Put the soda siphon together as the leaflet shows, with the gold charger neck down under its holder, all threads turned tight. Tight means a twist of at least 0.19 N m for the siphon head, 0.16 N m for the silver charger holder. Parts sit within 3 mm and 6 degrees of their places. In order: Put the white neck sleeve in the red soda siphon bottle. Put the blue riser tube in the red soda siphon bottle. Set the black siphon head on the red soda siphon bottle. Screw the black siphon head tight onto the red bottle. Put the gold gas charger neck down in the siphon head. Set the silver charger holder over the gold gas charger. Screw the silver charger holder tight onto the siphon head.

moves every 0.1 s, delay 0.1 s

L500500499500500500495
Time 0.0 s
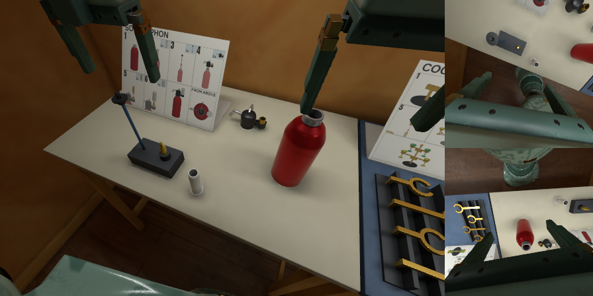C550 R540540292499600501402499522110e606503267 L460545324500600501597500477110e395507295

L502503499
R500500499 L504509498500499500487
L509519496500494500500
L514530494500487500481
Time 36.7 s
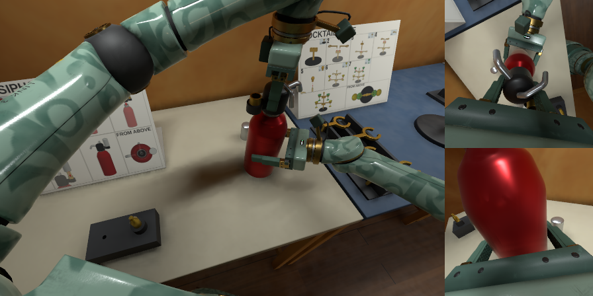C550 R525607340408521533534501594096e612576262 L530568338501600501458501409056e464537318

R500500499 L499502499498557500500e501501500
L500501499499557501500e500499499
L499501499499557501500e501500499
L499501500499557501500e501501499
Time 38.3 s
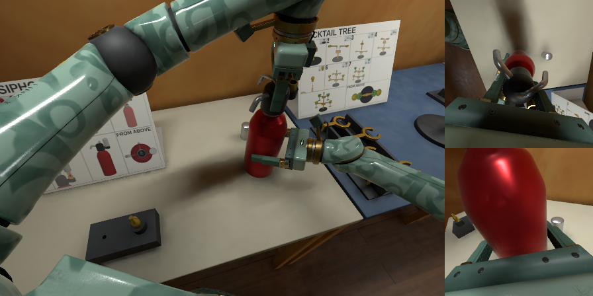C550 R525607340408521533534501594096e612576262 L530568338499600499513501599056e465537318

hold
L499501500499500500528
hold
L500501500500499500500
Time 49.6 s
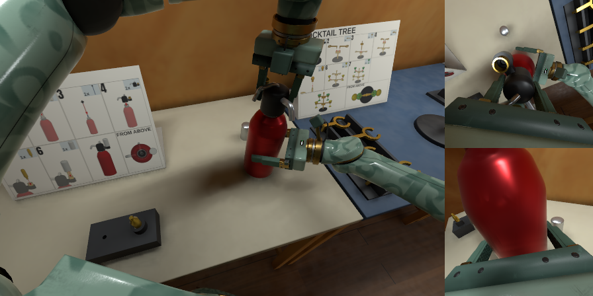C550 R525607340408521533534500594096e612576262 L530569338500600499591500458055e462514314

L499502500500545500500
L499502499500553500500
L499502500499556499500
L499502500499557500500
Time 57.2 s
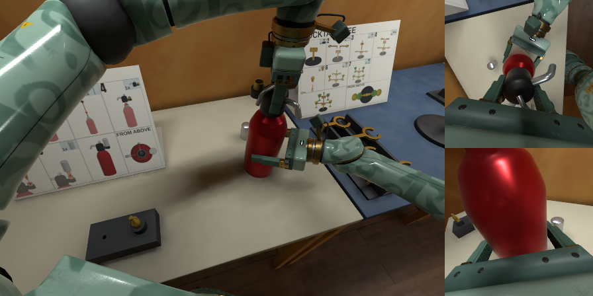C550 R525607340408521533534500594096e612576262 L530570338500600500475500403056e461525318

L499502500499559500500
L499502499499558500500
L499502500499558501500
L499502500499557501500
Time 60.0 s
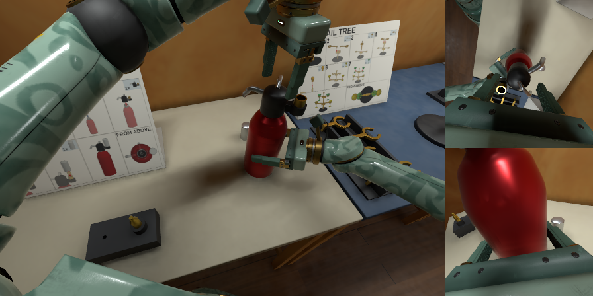C550 R525607340408521533533500594096e612576263 L530557337500600500461500592078e464526317

L469497486498481501495
L462505482496467501500
L462508480495454502496
L464510481494448504500
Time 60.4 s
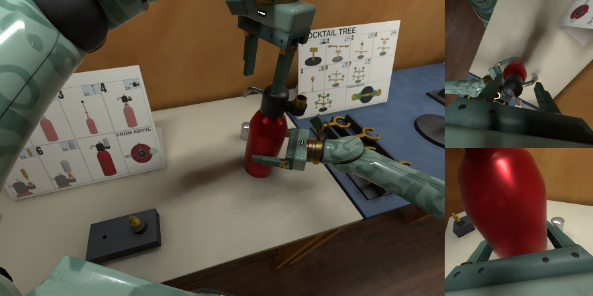C550 R525607340408521533533500594096e612576262 L518555332500600497436502577068e450520318

L467511482494447505496
L468511483494446506500
L469511483494446507496
L469512484495446509500
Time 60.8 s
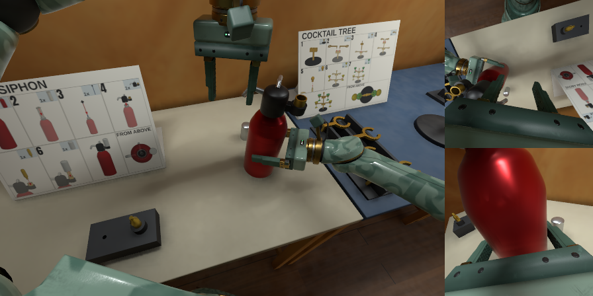C550 R525607340408521533533500594096e612576262 L504559324499599489400500509060e433514316

L469512484495446510496
L469512483495446511500
L469512483495447512497
L469513483495448513500
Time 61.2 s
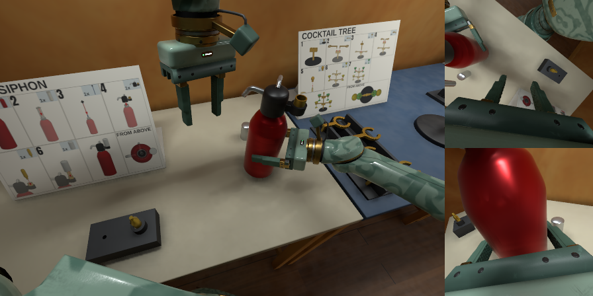C550 R525607340408521533533500594096e612576262 L491565317499598481425486435052e421508311

L469514483495448514500e478486483
L470514483496448515500e479489484
L471515483496448516500e477500488
L472516483496448517500e476510492
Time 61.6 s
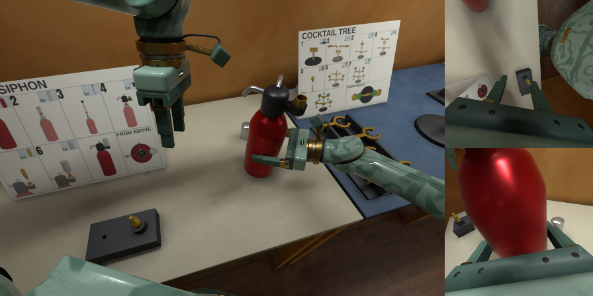C550 R525607340408521533533500594096e612576262 L477571310498596473496473404049e411503304

L472517482496449518500e476517494
L473518482496450519500e476519494
L474519482496451520500e476520493
L474523480496454520500e476522492
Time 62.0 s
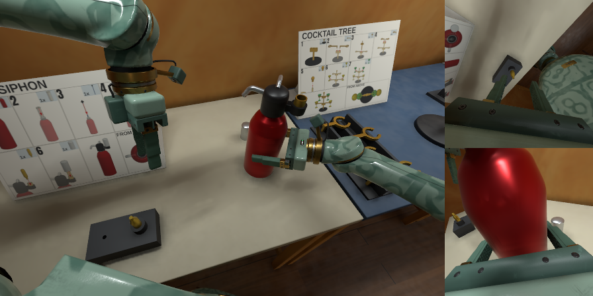C550 R525607340408521533533500594096e612576262 L466578302498594465570477433049e400509300

L476527478496459518500e477526492
L481528480497471513500e480526493
L487526483499483508500e488524496
L493521488500492504500e493517498
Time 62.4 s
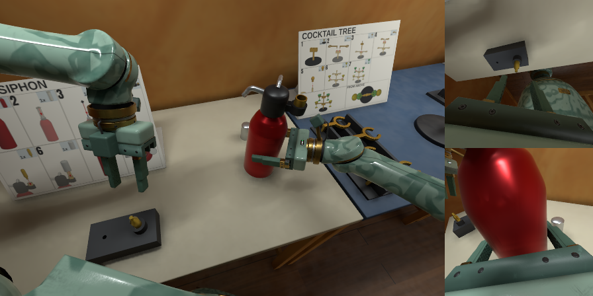C550 R525607340408521533533500594096e612576262 L456588294497591458598495482049e390520297

L497515492500497502500e496511500
L499508496
hold
hold
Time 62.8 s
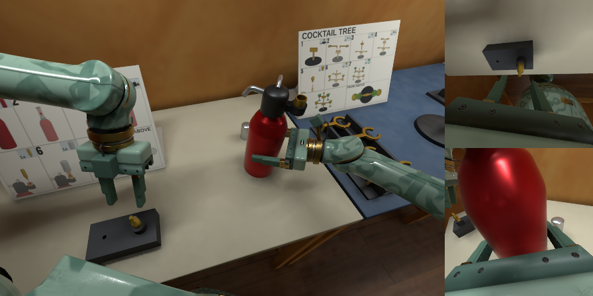C550 R525607340408521533533500594096e612576262 L454596290497590458600500493049e388525297

hold
hold
L501504499
L501510498
L501519495
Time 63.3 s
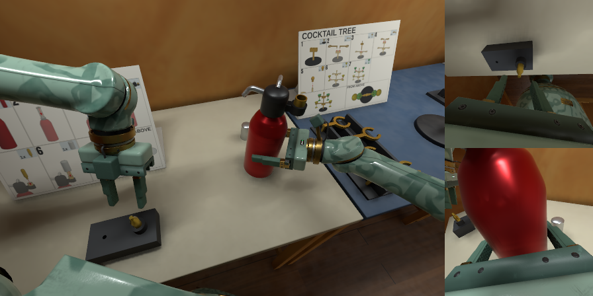C550 R525607340408521533533500594096e612576262 L454598290497591458600500493049e388526297

L500524492
L500523490
L499519491e497518500
L499514493
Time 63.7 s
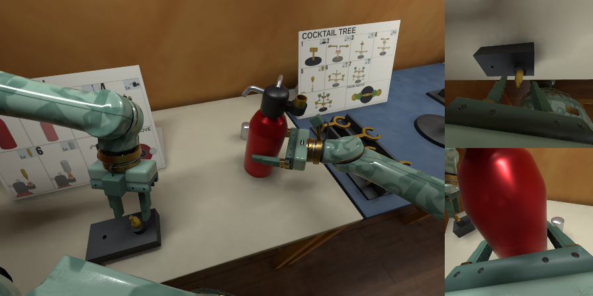C550 R525607340408521533533500594096e612576262 L454607286497590457600500492049e389530299

L499510495
L500505497
hold
hold
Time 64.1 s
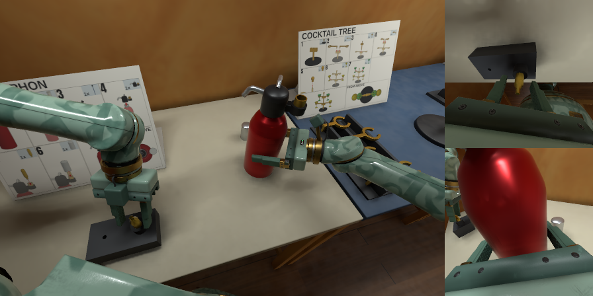C550 R525607340408521533533500594096e612576262 L454611284497590457600500492049e389535299

L500500500500500500460
L500500500500500500460
L500500500500500500460
hold
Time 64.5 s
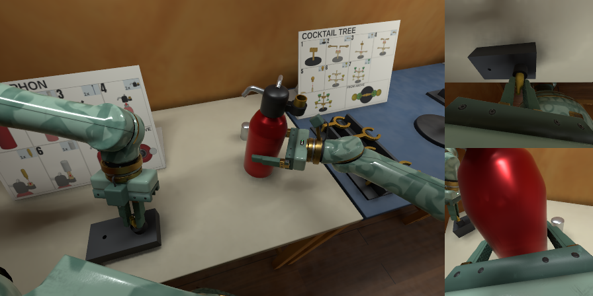C550 R525607340408521533533500594096e612576262 L454611284497590457600500492017e389535299

hold
hold
R500500500500500500514
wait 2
R499499499 L500499500
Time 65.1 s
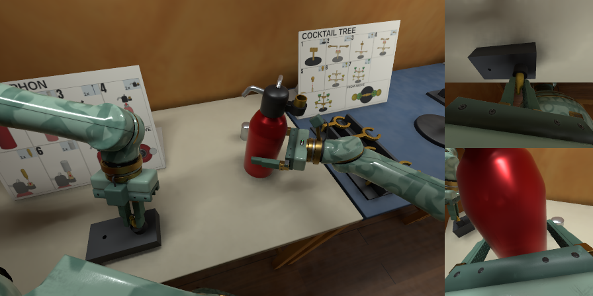C550 R525607340408521533534500594110e612576262 L454611284497590457600500493017e389535299

R502498498 L500496500
R508497496 L500489500
R516496494 L501479500
R524494491 L503468501501498499500
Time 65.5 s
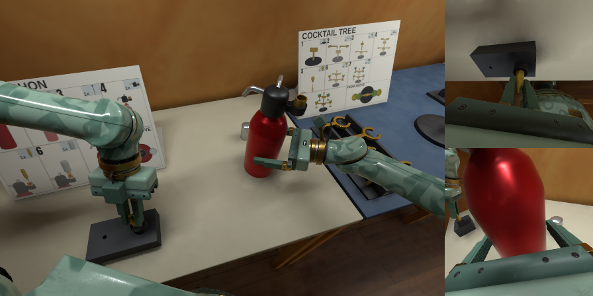C550 R527606339408521533534500594110e613575261 L454608285497590457600500493017e388534298

R532492488500500500493e520489483 L512463503501493496500
R538489485e522486480 L526466508500485491500
R542483484500496502477 L539478513499476485500
R542473483500490504500 L548493516498467480500
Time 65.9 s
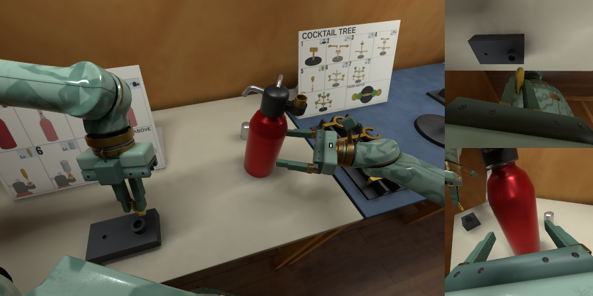C550 R542602334408521532533500594089e621571254 L462594287512591459599491508017e386528295

R538462485501485506478 L551504518496462476500
R531451488501482507500 L550507519493460473500
R523445492500480507489 L549503520490461472500
R516441494500480508500 L548495521487463472500
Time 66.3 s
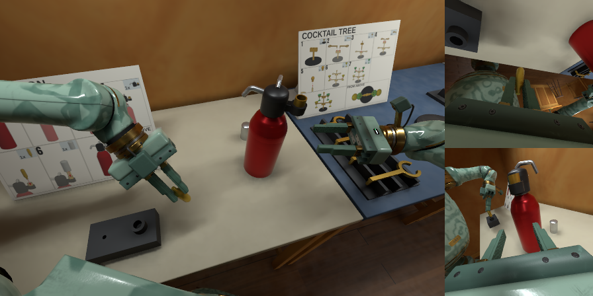C550 R558585328402513512512501599046e626564251 L483595295561574472572463559017e382536292

R510441496501481508500e490478526 L547487521484464472500
R505443496501482507500e488477526 L544481520481466471500
R499450496500486506500 L542475519478469470500
R491464496500491504500 L539472519475472470500
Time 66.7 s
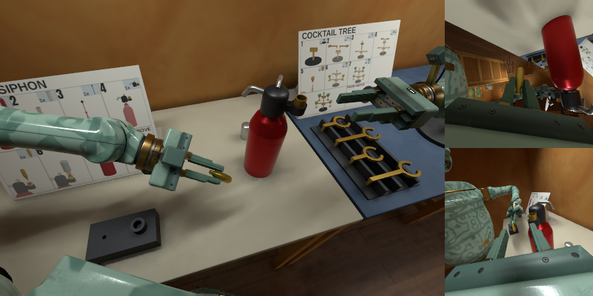C550 R562561326401503486486501599046e623555261 L503588304593538497517465592017e384543294

R487478496 L537471518472475470500
R487489496 L536469518471478469500
R490496497 L534468517469481468500
L532467516467484468500
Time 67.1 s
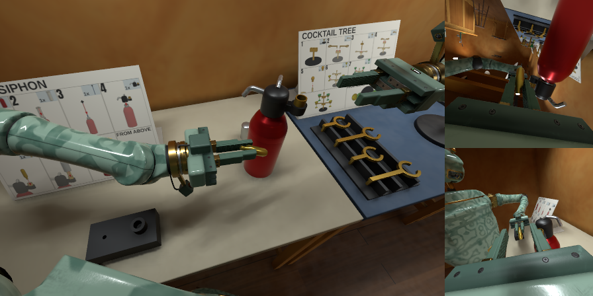C550 R557553325402500480480500598046e621552264 L519575312597499523477509597017e394554302

L531466516468488469500
L533464516469492471500
L531466514475495477500
L526471512484497485500
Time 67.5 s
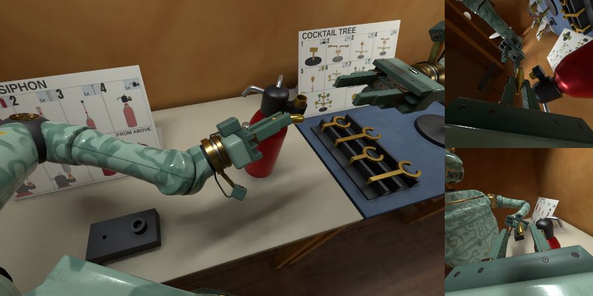C550 R556553325402500480480500598046e621552264 L533560319586474543480561577017e412569309

L520478508491499492500
L513485505
L507492502499500499500
hold
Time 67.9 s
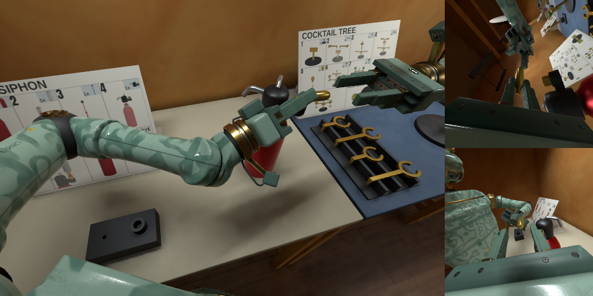C550 R556553325402500480480500598046e621552264 L541552323583470548485571569017e424570312

L500499499
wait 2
R495501500500500501500
R490503500
R485503499500499501500
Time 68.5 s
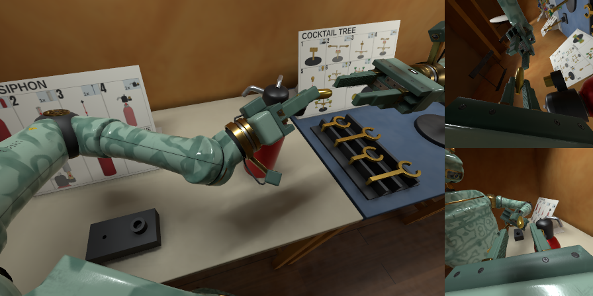C550 R555553325402499480480500598046e621552264 L541552323583470548485571569017e425570313

R483501498500499501500
R482500497500500501500
R484499496
R488499497
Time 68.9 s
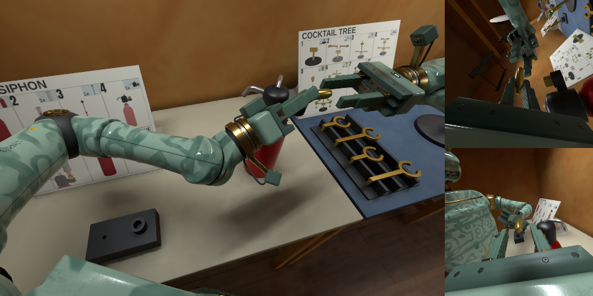C550 R548554324402498479479500598046e620554265 L541552323583470548485571569017e425570313

R491499498
R495500499
R498500499
hold
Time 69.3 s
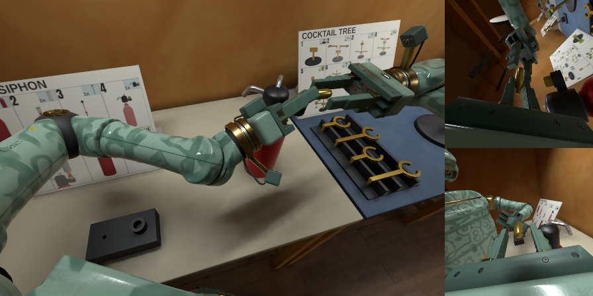C550 R544554323402498480480500598046e619555265 L541552323583470548485571569017e425570313

R500499499500500500460
R500499499500500500460
R500499500500500500462
R500500500
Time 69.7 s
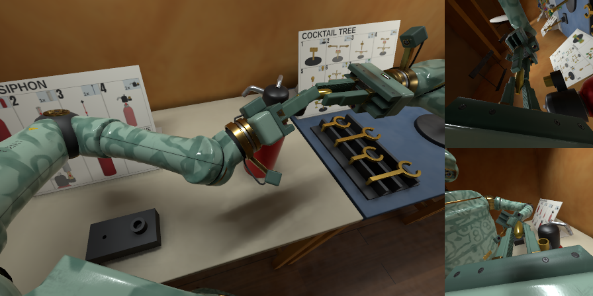C550 R544554323402498480480500598017e619555265 L541552323583470548485571569017e425570313

hold
hold
L500499499500500500526
hold
hold
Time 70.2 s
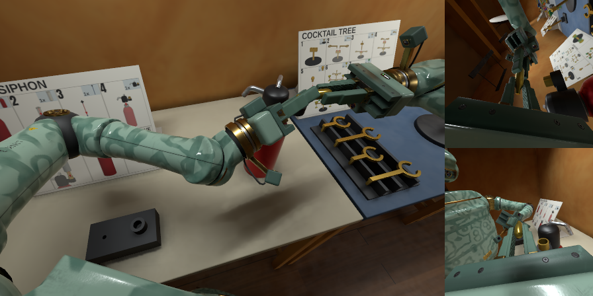C550 R544554323402498479479500598016e619555265 L541552323582470548485571569017e425570313

hold
R503499500 L496500499
R508499501 L490500498e491496499
R508495503 L482499496
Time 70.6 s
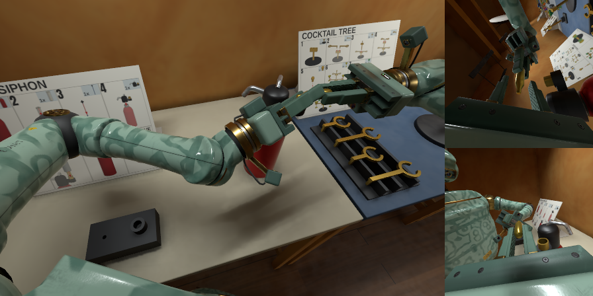C550 R545554324402498480480500598016e619555265 L540552322582470548485571569043e424570313

R504488506 L474498494
R496482507502500497500e496485509 L465501496500500501503
R488480508505500491500 L458506500501500504500
R486483507509500484500 L453513507502500512506
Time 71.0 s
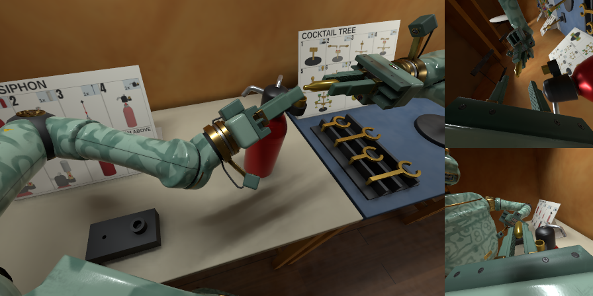C550 R546550326402499479479500598016e618552267 L529552321583471548485571569046e413568309

R490492504513499476500 L451522515504501522500
R496499502515498471500 L452528521506503530505
R498501502516496469500 L454532525506505534500
R499501503515495470500 L461532529506507533505
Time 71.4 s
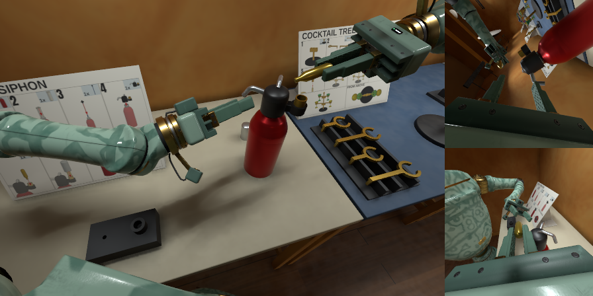C550 R542546328408534481476489596016e616538271 L510561326589494546466559573057e389554298

R500500503512495473500 L473530531505508529500
R501500502511495475500 L484530534505509527500
R502499502512494474500 L496531539505512529500
R501498503512492471500 L505533544506514532500
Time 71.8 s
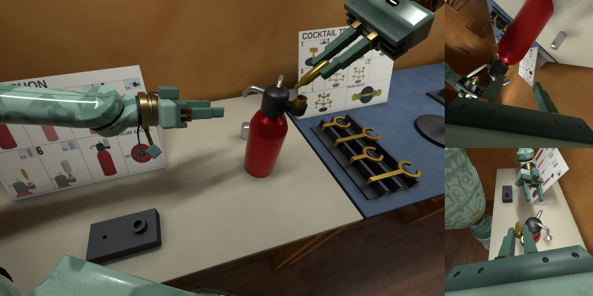C550 R542546330431571485463483591016e611522273 L497575339588530536454534582062e385534295

R501498504511491469500e469458504 L514535545506516534500e569455538
R501497504510491468500 L520537541504518533503e573480536
R501497504509491470500 L524540533503517528500e568504532
R500498504507491473500 L526540524502515522500
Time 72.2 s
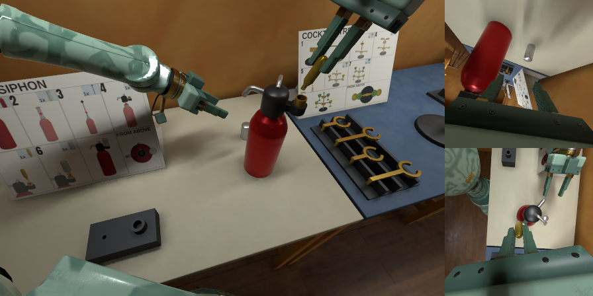C550 R542545331471595493445489583016e598505275 L502590358572567520467508594064e411518310

R499502502504494481500e479487502 L524536514501510515500e541530518
R499507500502497491500 L521529507500505508500e525532511
R499507499501499497500e497499500 L515522503e515524506
L512515500
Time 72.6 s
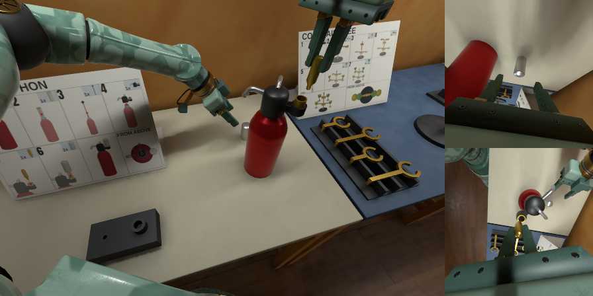C550 R543547333499600500436500577016e588499276 L511605366557582510482501598065e430529319

L507506500
R499499499 L502502499
hold
hold
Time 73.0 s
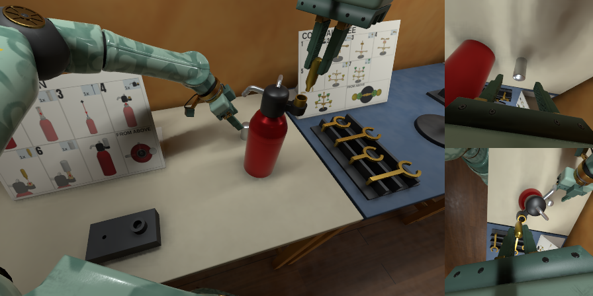C550 R542547333500600500436500576016e588498276 L514609367556582510481501598065e432532320

hold
R499502501
R498506504 L501500499
R499509504500500501500 L503504501
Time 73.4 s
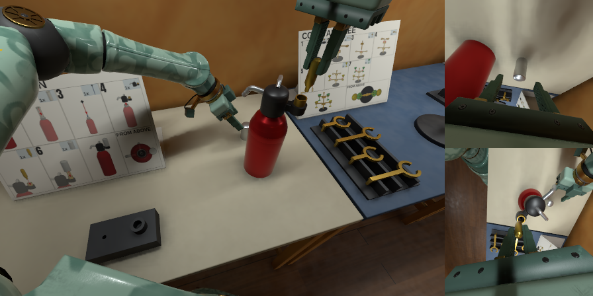C550 R542548333500600500436500576016e587499276 L514609366556582510481501598065e432532320

R499510503 L507508502
R500512501 L512514503
R500514499 L515518504
R500515499 L515520502
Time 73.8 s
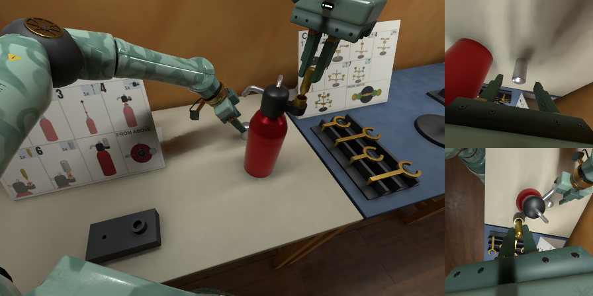C550 R542553334499600500436500576016e588501278 L518614368556582510482501598065e436536321

R500514499 L513518501e512520500
R500510500 L509513501501500500500e508517500
R500506499 L505508501
L502504500
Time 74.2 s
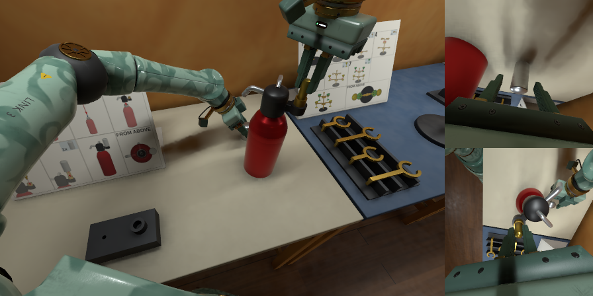C550 R542559334499600500436500577016e589504279 L523621368556582510482500598065e442544321

R500500499 L501500500
hold
L500499500500500500460
L500499499500500500460
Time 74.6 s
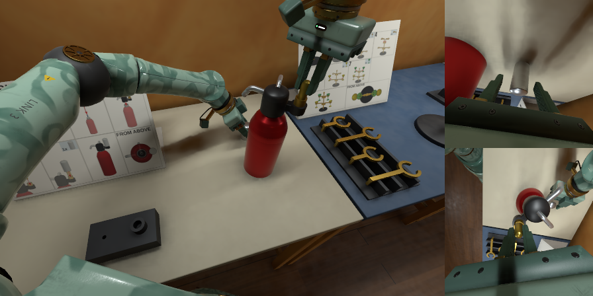C550 R542559334499600500436500576016e590505279 L524621369556582510482500598065e442545321

L500499499500500500465
hold
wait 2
R500500500500500500524
hold
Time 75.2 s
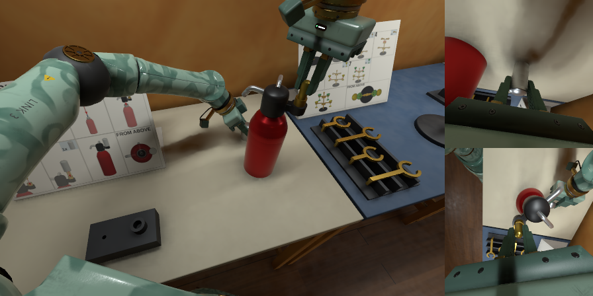C550 R542559334499600500436500576016e590505279 L524621369556582510482500598033e442545321

hold
hold
R499496499 L500496500
R499489499 L500489500
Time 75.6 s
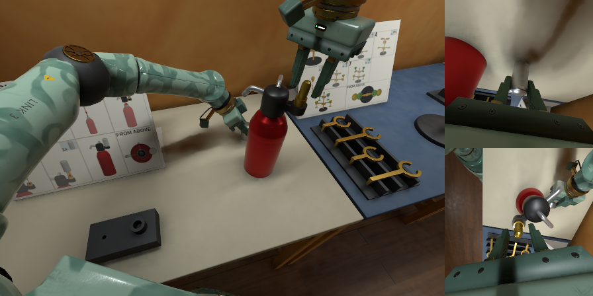C550 R542559334499600500436500576040e589505279 L524621369556582510482500598033e442545321

R500479499500500500506 L500476499500501500500
R500468499500500501500 L500461499500502500500
R501463499501501503516 L500448498500505500500
R505463499501504506500 L501441497500509500500
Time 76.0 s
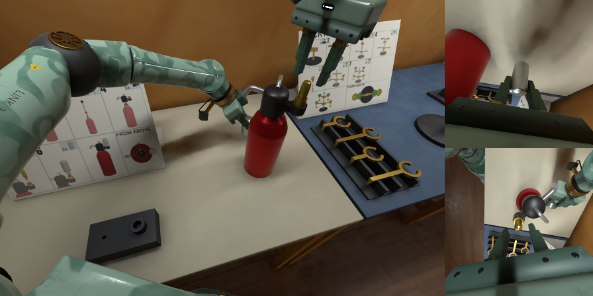C550 R542553334499600500436500576040e588501277 L524614368556582510483500598033e440539321

R511476500500506509524 L502438496499512500500e498474497
R516496500500506511500 L502436495499515500500
R519517500500509516514 L503435494500516500500e506485499
R518534500499513522500 L504436492500516500500e509491499
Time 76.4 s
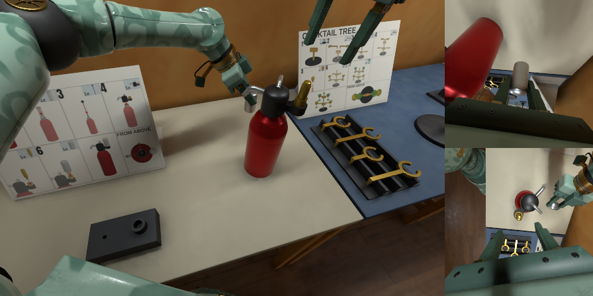C550 R546541335486599501442491581064e593499274 L524585367557582500499500600033e439527320

R517546501497515528518 L505437491499516500500e517495499
R515552501495516532500 L505437489499517500500
R512554500493516534513 L507438486500516500500
R510554499491515534500 L509438482500516500500e537488493
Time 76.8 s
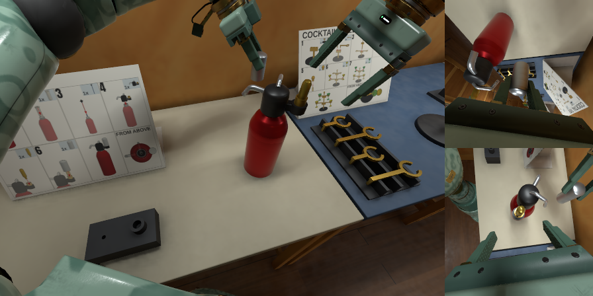C550 R553559335450587503467477592097e614521269 L525557364556582487523500597033e445522319

R507555499489514534500 L512445475500516500500e541493493
R504555501488512534500 L516460469499515500500e533489490
R497555502488510533500 L522476461499514500500e521496494
R487551503489508530500 L526491453499512500500e507505500
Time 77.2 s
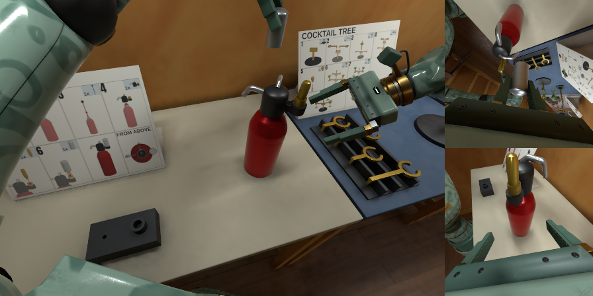C550 R556583336415553506497484599110e622549263 L531535354552582475544500590033e459517316

R478542503491505523500 L525505455500509500500
R471528502494503514500 L519514464500505500500
R472516502497501506500 L512517477499503500500
R479508502 L505516489e495508503
